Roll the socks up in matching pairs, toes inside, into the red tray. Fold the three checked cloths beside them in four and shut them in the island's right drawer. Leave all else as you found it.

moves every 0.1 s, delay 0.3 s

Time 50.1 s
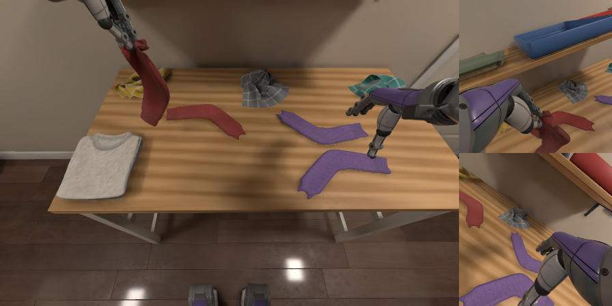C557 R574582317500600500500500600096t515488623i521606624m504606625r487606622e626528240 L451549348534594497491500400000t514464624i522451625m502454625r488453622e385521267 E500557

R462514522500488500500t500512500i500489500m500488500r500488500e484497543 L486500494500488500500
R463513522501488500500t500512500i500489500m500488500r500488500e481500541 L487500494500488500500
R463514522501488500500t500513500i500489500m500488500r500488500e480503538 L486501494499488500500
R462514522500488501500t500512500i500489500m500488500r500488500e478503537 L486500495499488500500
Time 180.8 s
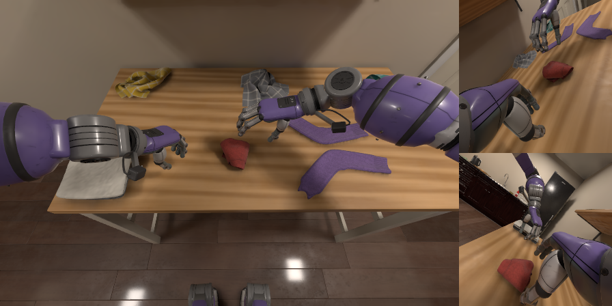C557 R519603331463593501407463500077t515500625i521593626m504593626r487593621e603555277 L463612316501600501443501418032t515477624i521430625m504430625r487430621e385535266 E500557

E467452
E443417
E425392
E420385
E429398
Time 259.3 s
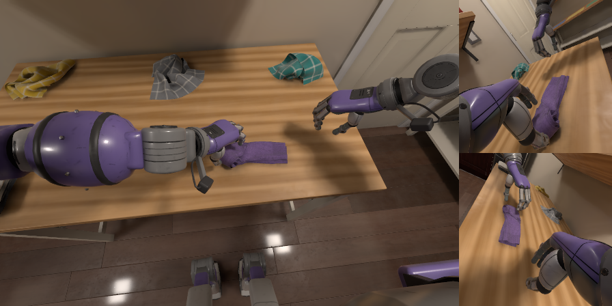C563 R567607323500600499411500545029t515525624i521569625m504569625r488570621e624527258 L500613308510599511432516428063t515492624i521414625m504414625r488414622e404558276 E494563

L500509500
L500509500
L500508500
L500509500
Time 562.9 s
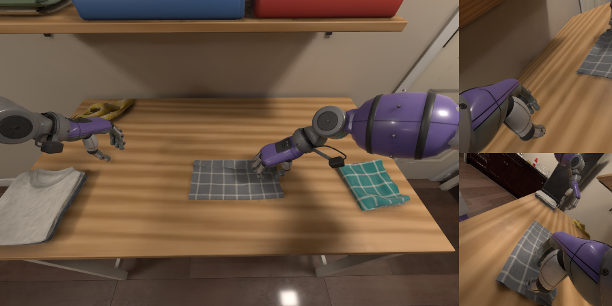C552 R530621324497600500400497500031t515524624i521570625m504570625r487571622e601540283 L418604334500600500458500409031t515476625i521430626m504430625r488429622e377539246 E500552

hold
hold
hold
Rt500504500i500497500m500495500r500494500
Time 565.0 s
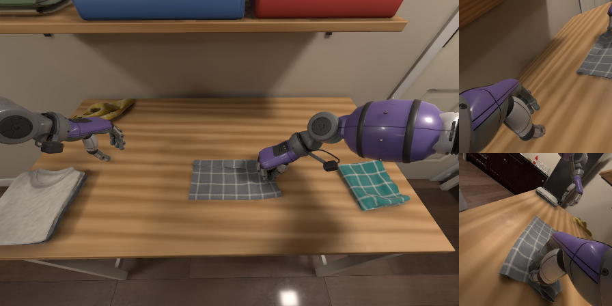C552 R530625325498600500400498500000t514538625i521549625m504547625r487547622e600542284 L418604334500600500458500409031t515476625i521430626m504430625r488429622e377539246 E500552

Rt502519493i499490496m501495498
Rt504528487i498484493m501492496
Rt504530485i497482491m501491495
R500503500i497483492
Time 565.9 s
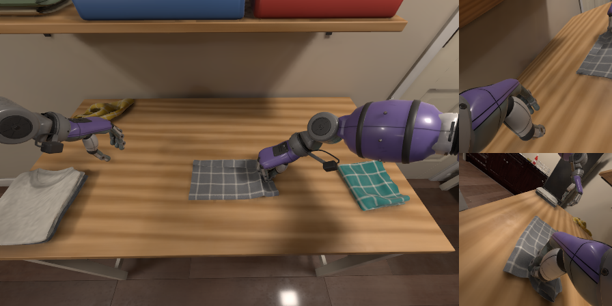C552 R530626326498600500400498500000t514545624i522549625m504546625r487547622e600542284 L418604334500600500458500409031t515476625i521430626m504430625r488429622e377539246 E500552

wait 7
R499498499e499494502
R499493499500500499500e499491502
R498489500
R498488500500500499500m501492495
R498489500
R498489500500500499500
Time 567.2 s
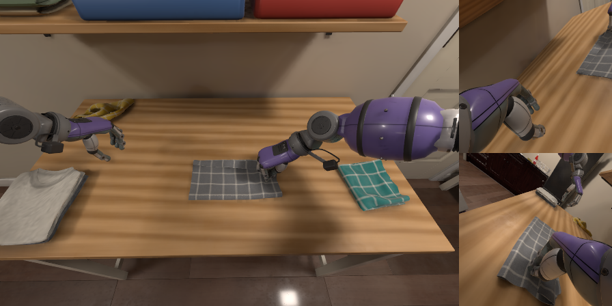C552 R529624325499600500400499500000t514545624i522549625m504546625r487547622e600540284 L418604334500600500458500409031t515476625i521430626m504430625r488429622e377539246 E500552

R497488500500500499500t501498501i499502500m500504500r500504500
R496488500
R496488500i499500500
R497488500t502509497i499493498m501499499
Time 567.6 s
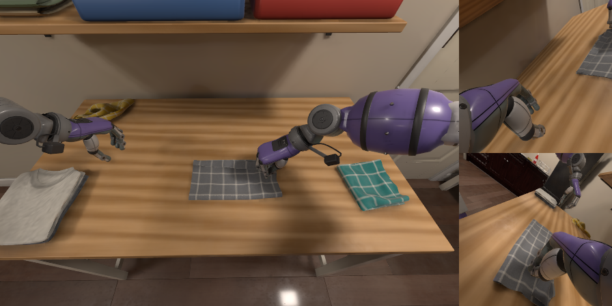C552 R528619325500600500400500500000t514544624i522550626m504547625r487548622e600537284 L418604334500600500458500409031t515476625i521430626m504430625r488429622e377539246 E500552

R497488500t501505498i499495498m500499499
R496488500t500501499i499498499m500501500e499491502
R496488500i500499499m500501500
R496489500m500500501
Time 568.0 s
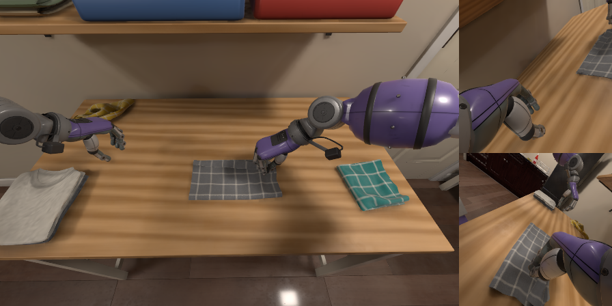C552 R527614325500600500400500500000t514544624i522551626m504550625r487551622e601534284 L418604334500600500458500409031t515476625i521430626m504430625r488429622e377539246 E500552

R497488500m500499500
R497489500t501502499i500501500
R498493500
hold
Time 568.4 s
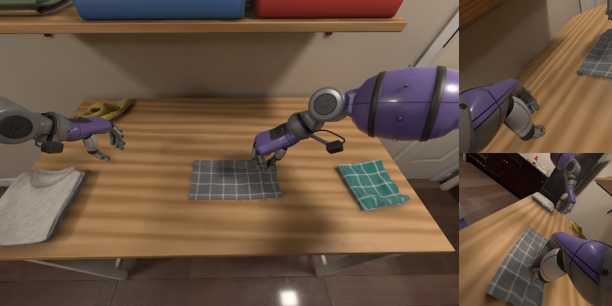C552 R525608325500600500400500500000t513541624i522549625m504550626r487551622e601530285 L418604334500600500458500409031t515476625i521430626m504430625r488429622e377539246 E500552

Rt501503499
Rt501504499
hold
hold
Rt501503499
hold
hold
Ri501502500
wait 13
R501503499t500501499i501506502m500501500r500502500
R502506499t500491501i501514503m500511502r500510501
R502508499t500477501i502528503m499523502r500519501
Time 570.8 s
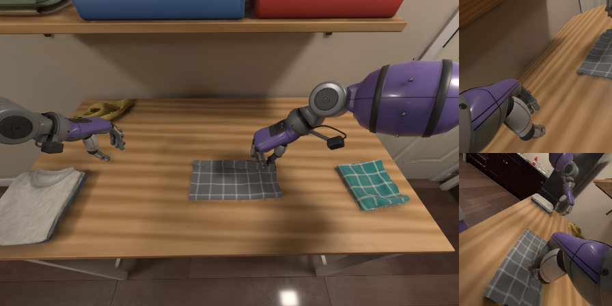C552 R525607325500600500400500500000t513541624i522549625m504550625r487551622e601530285 L418604334500600500458500409031t515476625i521430626m504430625r488429622e377539246 E500552

R502508499t500472500i500527500m500526500r500521500
R502508499500500501500t501480499i499520498m501517498r500520499
R503508499t501491499i498508497m501509499r500510499
R503508498i499504498r500506500
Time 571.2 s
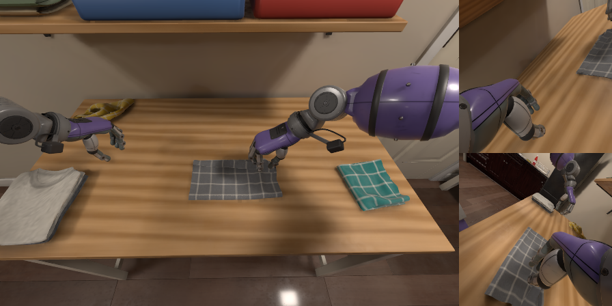C552 R526610325500600500400500500036t513521625i523573629m503571627r487569622e601531284 L418604334500600500458500409031t515476625i521430626m504430625r488429622e377539246 E500552

R502508498i500501499m500502500
R502508498i500500499
R502508499
R501508500500500501500t501501500e499502501
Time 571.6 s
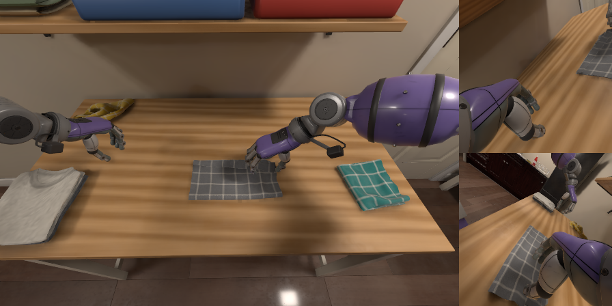C552 R527613324499600500400499500053t514512624i522581626m504580626r487580622e601533284 L418604334500600500458500409031t515476625i521430626m504430625r488429622e377539246 E500552

R500508500
R500507500
R500508500
R500508500
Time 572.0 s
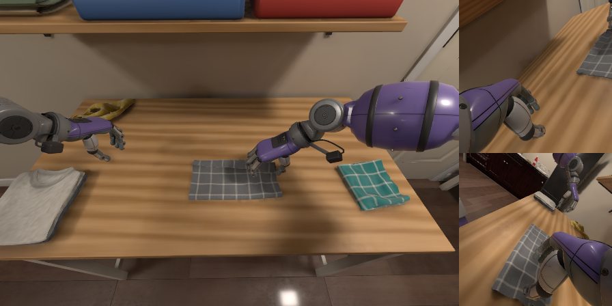C552 R527616324498600500400498500053t515512624i522580625m504580625r487581622e601535284 L418604334500600500458500409031t515476625i521430626m504430625r488429622e377539246 E500552

R500508500
hold
R500501500
hold
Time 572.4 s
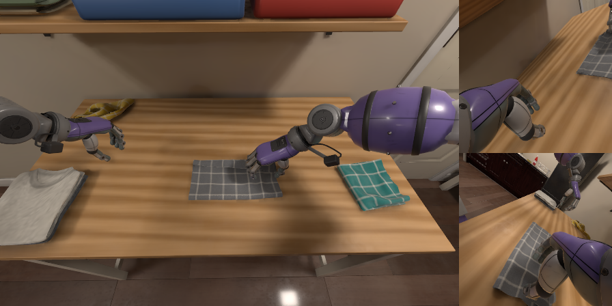C552 R527619324498600500400498500053t515513624i522580625m504580625r487581622e601537284 L418604334500600500458500409031t515476625i521430626m504430625r488429622e377539246 E500552

hold
R500504500
R500508500
R500511500
R500511500
R500510500
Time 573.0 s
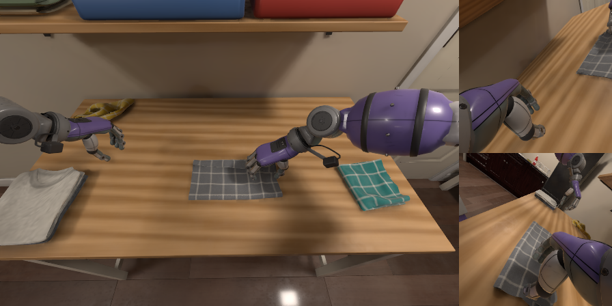C552 R527621324498600500400498500053t515513624i522580625m504580625r487581622e600538284 L418604334500600500458500409031t515476625i521430626m504430625r488429622e377539246 E500552

R500509499
R500505500
hold
hold
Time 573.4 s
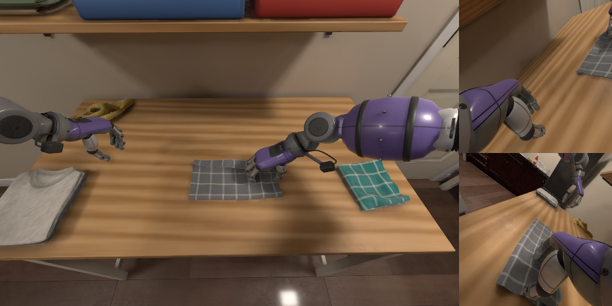C552 R527625324498600500400498500053t515513624i522580625m504580625r487581622e599541285 L418604334500600500458500409031t515476625i521430626m504430625r488429622e377539246 E500552

Rt500506500i499494500m500494500r500494500
Rt500512500i499489500m500489500r500489500
Rt500504500i500499500m500499500r500495500
Rt500509499i500497499m500499499r500496499
Rt501511498i500495499m500498499r500496500
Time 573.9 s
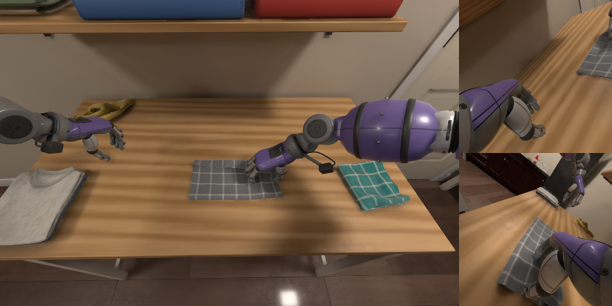C552 R527625324499600500400499500047t515515624i521577625m504577625r487577622e599541285 L418604334500600500458500409031t515476625i521430626m504430625r488429622e377539246 E500552

hold
hold
Rt500504500i500497500m500497500r500498500
hold
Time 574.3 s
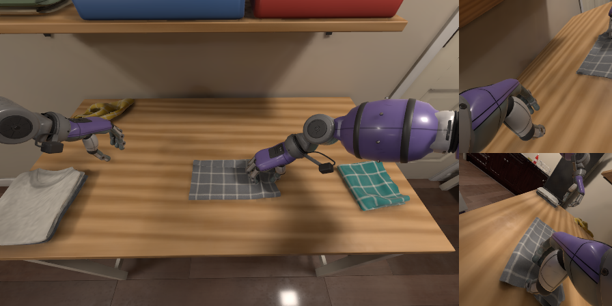C552 R527626324498600500400498500031t516526623i521571625m504573625r487570622e599541285 L418604334500600500458500409031t515476625i521430626m504430625r488429622e377539246 E500552

Rt500503500i500497500m500497500r500497500
Rt500504500i500496500m500497500r500497500
Rr500497500
Rt499501500m500498500r500497500
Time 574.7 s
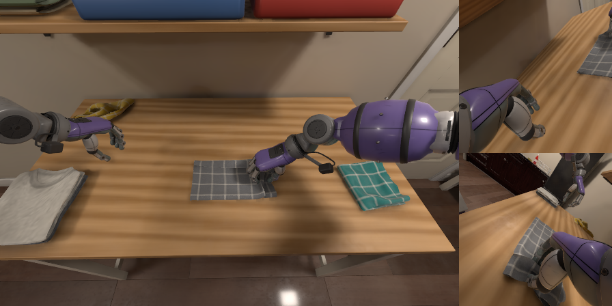C552 R527626324498600500400498500023t516530623i521568625m504569625r487567622e599541285 L418604334500600500458500409031t515476625i521430626m504430625r488429622e377539246 E500552

Rr500497500
Rt499498500
Rt500504499i500497499m500497500
Rt501514496i500491498m500495499
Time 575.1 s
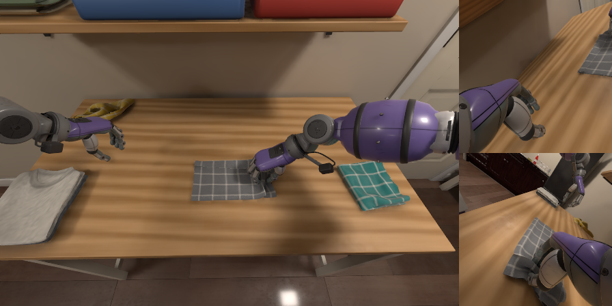C552 R527626324498600500400498500018t516532623i521565625m504567625r487563622e599541285 L418604334500600500458500409031t515476625i521430626m504430625r488429622e377539246 E500552

Rt502522492i500487496m500493498r500499500
Rt502519493i500488497m500493498r500498500
Ri499490496m500494498r500497500
Rt501512495i499489496m500495499r500497500
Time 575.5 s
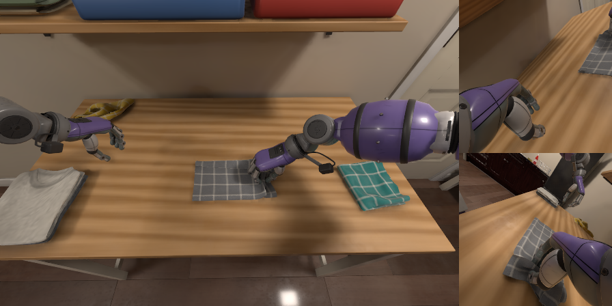C552 R527626324498600500400498500003t516542620i521559624m504562624r487562622e599541285 L418604334500600500458500409031t515476625i521430626m504430625r488429622e377539246 E500552

Rt501513495i499488496m500495499r500497500
Rm500494499
Rt502514494i500486495m500494498r500498500
R500501500t502515494i500485495m501493498r500498500
